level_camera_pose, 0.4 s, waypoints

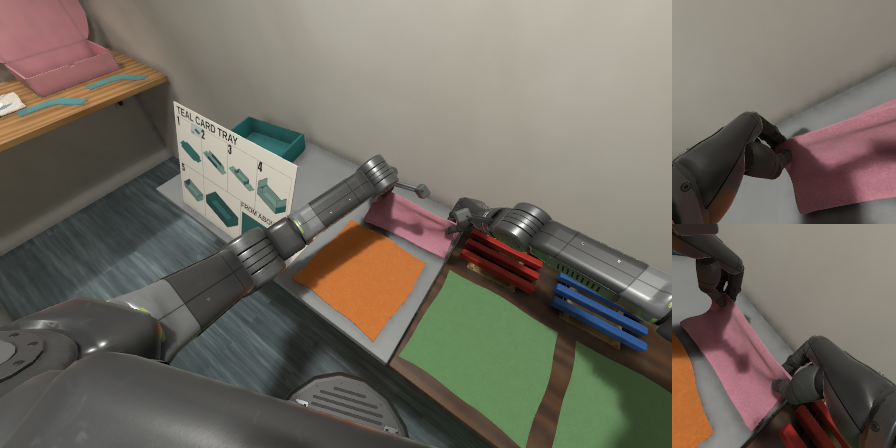R 299 577 432, -20 97 14, 11 -12 99, 0, tips 18 36 125, 21 50 126, 7 49 127, -13 47 122, -28 49 110. L 135 575 545, 0 99 14, -36 13 -93, 0, tips 17 -47 121, 19 -59 126, 4 -54 124, -13 -51 122, -27 -53 109. Base. Head 14 52. Camera 1442, 0 79 61, 100 0 0
R575644358480597514511488599000t500500500i500500500m500500500r500500500l500500500 L534644386500599514464513407000t500500500i500500500m500500500r500500500l500500500 B500500500 E500500

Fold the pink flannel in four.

R576648360484598511506489599000t501538480i497479490m497488493r500501500 L535648389499599512464511407000t502478488i501522491m500506497
